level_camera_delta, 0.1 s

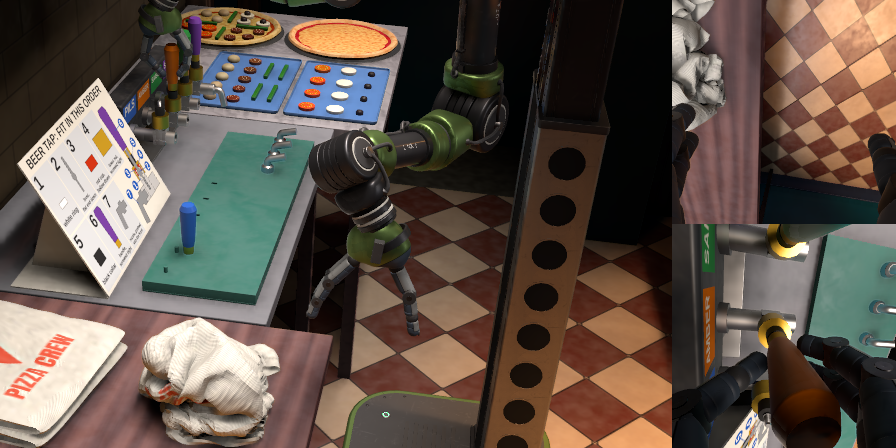R -313 795 2027, 18 98 3, 98 -18 9, 22, tips 0 -21 145, 12 18 147, -12 18 146. L 89 827 1180, -12 98 -15, 99 10 -13, 126, tips 0 75 145, 12 -74 147, -12 -74 147. Base. Camera 994, 3 50 87, 100 -6 0

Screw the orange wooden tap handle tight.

R500500499499437500505t500498500i500504500m500503500 L500500500500500500500 B500500500
